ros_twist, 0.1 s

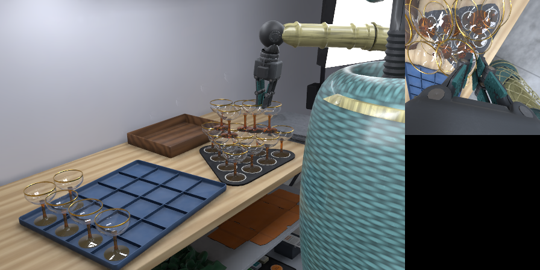R 605 -372 249, 11 2 -99, -98 -15 -11, 11. Camera -215 770 631, 66 -67 -34, -72 -69 -3

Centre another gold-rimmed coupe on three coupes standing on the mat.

twist: {linear: {x: -0.002, y: 0.000, z: -0.027}, angular: {x: -0.01, y: -0.04, z: 0.00}}
gripper: {position: 0.000}
